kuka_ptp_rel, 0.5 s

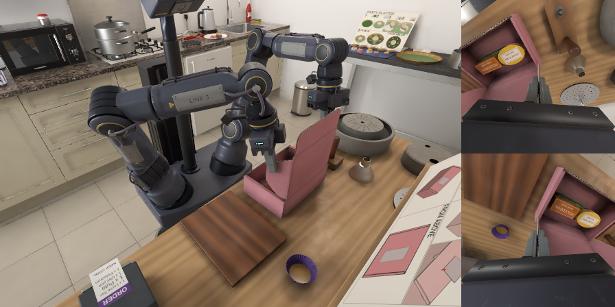R joints -12 26 43 76 -34 87 19, 438 -3 183, 21 14 -97, -54 84 0, 2. L joints 13 1 22 86 -16 83 -18, 423 253 183, 22 -11 -97, 44 90 0, 2. Torso joints 355. Base. Camera 748 -382 586, -63 50 -60, 63 77 -3

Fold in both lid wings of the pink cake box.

R: PTP_REL {A1 -8.21, A2 -1.12, A3 -5.13, A4 3.25, A5 -4.15, A6 -1.12, A7 25.18}
R: GRIP(0.2)
L: PTP_REL {A1 -2.63, A2 -3.78, A3 2.28, A4 6.75, A5 -5.23, A6 -4.91, A7 26.65}
L: GRIP(0.1)
